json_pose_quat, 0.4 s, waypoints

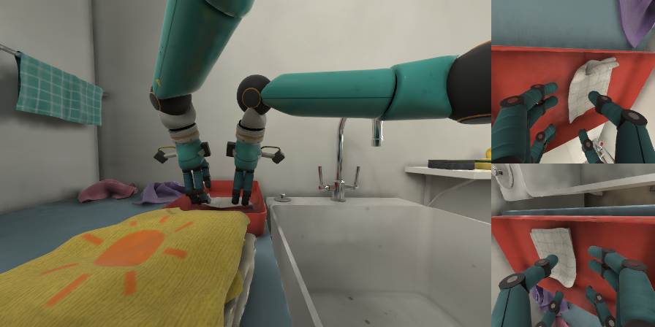R 617 -14 65, 47 11 -88, -88 9 -46, 45, tips 0 -32 145, 12 30 146, -12 31 146. L 628 80 65, 45 -17 -88, 89 -3 46, 45, tips 0 32 146, 12 -31 147, -12 -31 146. Base. Head -3 3. Camera 194 -5 159, 100 -5 -5, -5 -100 0
{"right": {"position": [0.617, -0.014, 0.065], "rotation": [0.215, -0.663, 0.706, -0.125], "gripper": 0.045, "thumb": [0.000, -0.032, 0.145], "index": [0.012, 0.030, 0.146], "middle": [-0.012, 0.031, 0.146]}, "left": {"position": [0.628, 0.080, 0.065], "rotation": [0.224, 0.710, 0.658, 0.110], "gripper": 0.045, "thumb": [0.000, 0.032, 0.146], "index": [0.012, -0.031, 0.147], "middle": [-0.012, -0.031, 0.146]}, "base": [0.000, 0.000, 0.000], "head": [-0.051, 0.050]}

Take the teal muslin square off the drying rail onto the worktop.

{"right": {"position": [0.618, -0.014, 0.073], "rotation": [0.216, -0.663, 0.706, -0.125], "gripper": 0.046}, "left": {"position": [0.628, 0.080, 0.074]}, "head": [-0.049, 0.051]}
